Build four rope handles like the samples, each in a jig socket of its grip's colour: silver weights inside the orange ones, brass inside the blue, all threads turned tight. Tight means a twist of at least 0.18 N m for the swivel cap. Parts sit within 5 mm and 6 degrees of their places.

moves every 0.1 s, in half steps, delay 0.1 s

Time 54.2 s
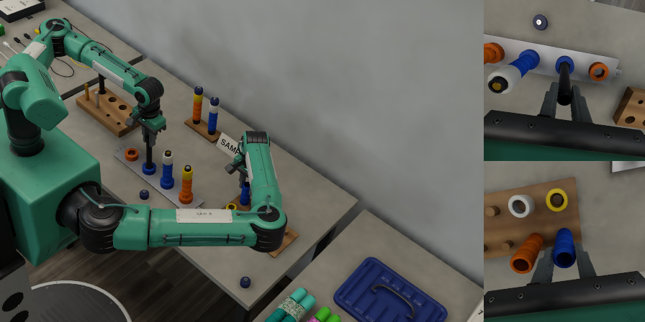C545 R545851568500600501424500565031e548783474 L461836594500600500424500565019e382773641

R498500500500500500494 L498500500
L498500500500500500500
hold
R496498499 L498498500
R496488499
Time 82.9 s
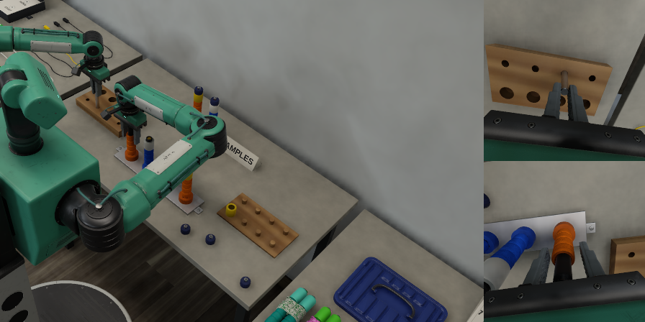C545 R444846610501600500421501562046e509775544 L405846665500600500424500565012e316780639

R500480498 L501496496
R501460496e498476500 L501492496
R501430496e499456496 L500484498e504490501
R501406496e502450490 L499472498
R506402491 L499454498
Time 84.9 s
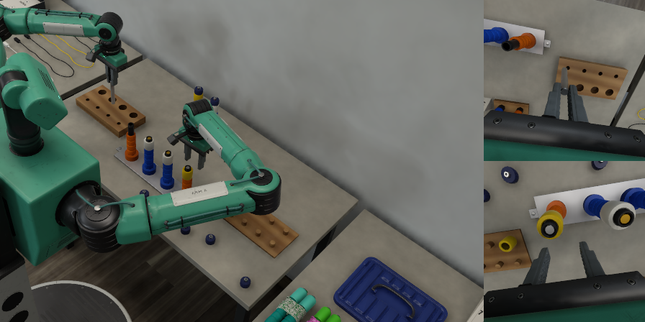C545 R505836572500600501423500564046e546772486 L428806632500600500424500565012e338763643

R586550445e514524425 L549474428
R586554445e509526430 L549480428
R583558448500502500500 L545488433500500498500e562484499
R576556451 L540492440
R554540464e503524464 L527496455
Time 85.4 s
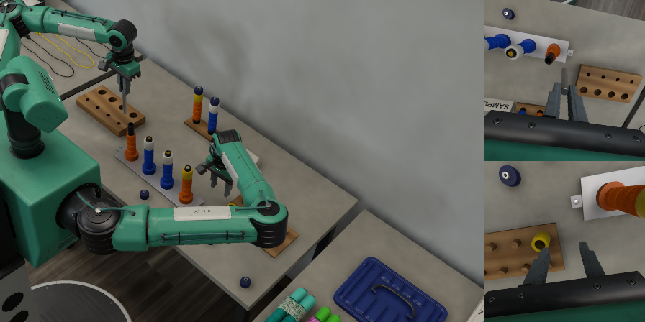C545 R528850559500600501424499565046e548777467 L441801615500600500424500565012e354756643

R533532473 L515506471498500500500
R515512489 L507502487
R503504497
hold
hold
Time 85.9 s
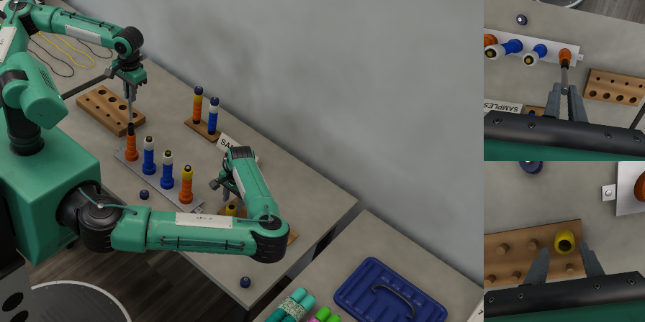C545 R534856554501600501424500565046e548780463 L444802609500600500424500565012e358756643

R498496500
hold
R498496501 L496498501
R495496503
hold
hold
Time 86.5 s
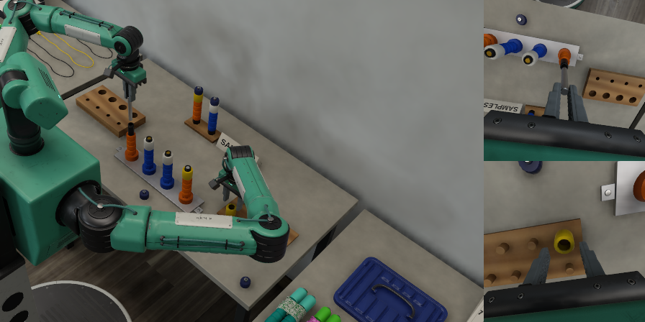C545 R534856555501600501424500565046e548780464 L444802610500600500424501565012e358756643

hold
R499510496 L499506498
R498524493498500500500 L499514496502500500500
R497532495 L499518496
R498532500 L499520498
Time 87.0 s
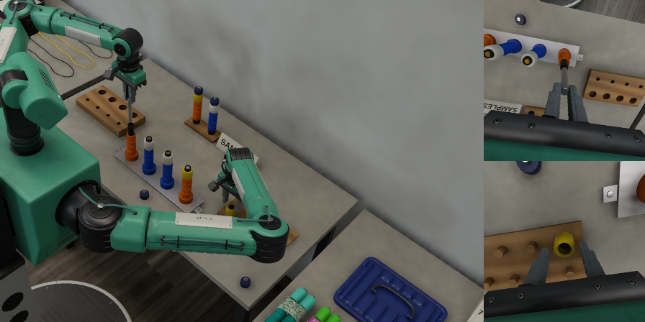C545 R534860554501600501424500565046e548782464 L444804609500600501424500565012e358757643

R500524500 L498522500
R499516498500500500482 L496524499
L496528499
L498534500
R498500500 L500546500
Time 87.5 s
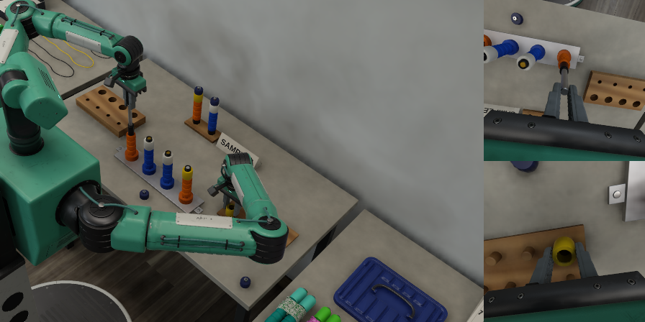C545 R534864554501600500424500565034e548783465 L444812609500600501424500565012e358761644

L500554498
R498500500500500500493 L499558498
R498496500500500500504 L498556500
R498482500 L498544500
R498462500 L496532499e502512500
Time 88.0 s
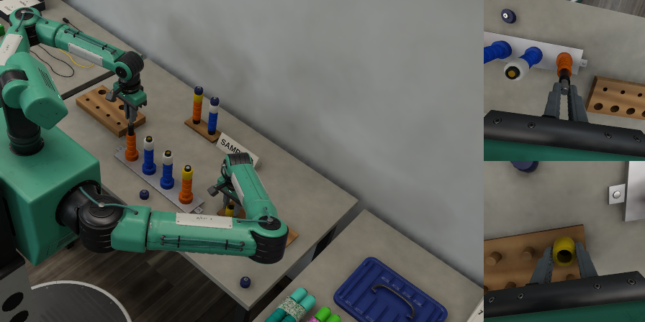C545 R534863554501600500424500565034e548783465 L444826609500600500424500565012e359768645

R493430502e500470498 L497516497e500502500
R484404506e500458500 L499506498500500500521
R465398518500498500500e499460520 L498500500
R445408532500494500500e497464538
R429422544500492500500e496468559
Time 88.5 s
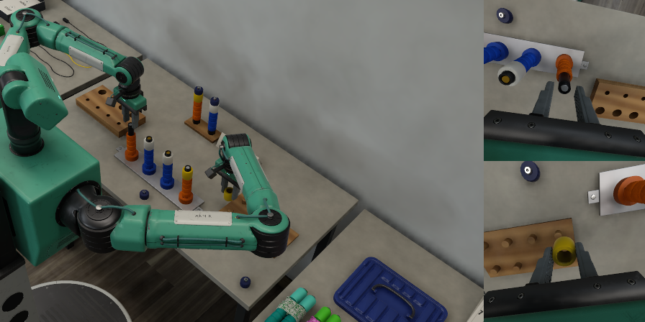C545 R528841558501600501423500564034e548774467 L444828609500600501424500565033e359768645

R420434550500490500500e493474568 L498500500500500500513
R412442555500490500500e488468583 L498482501
R409454554500490500500 L489478501
R406460555500490500500 L470478511
R403462559500490500500 L449488522
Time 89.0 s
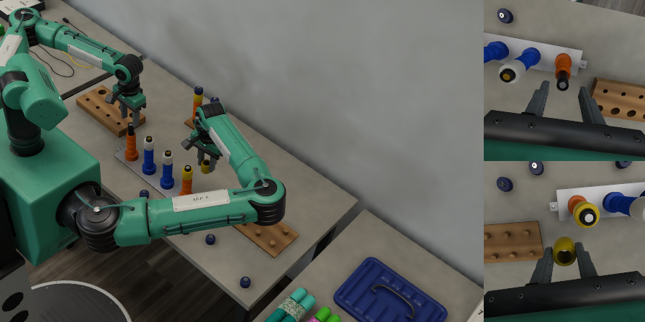C545 R505828572501600500418500557034e545767487 L442825610500600501424499565046e356767645

R403470561500488500500 L426510531
R403474561500488500500e462482598 L415530537
R403476559500490500500e456482596 L412544538
R403478559500490500500e453484591 L417552537500498500500
R404482557501490502500e447490590 L419558536
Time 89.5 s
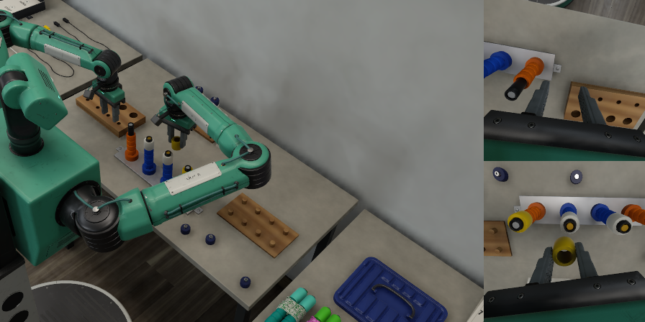C545 R480821588501600500413501548034e534762512 L421834620500600500424500565046e332773643

R404486557501490502500 L424560533
R403488559500490500500 L426564531
R401490558500488500500 L431570530500500500500
R406494557502490500500 L436572527
R413500553502492500500 L445568523
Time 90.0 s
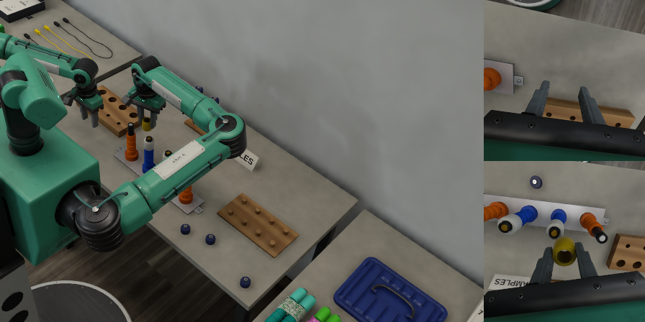C545 R454819603501600499408501540034e517760534 L402851628501600500424501565046e311781637

R433504539 L461554517e468508486
R457508522500496500500 L477534509
R484506508 L491514502
hold
R499498496502500500500
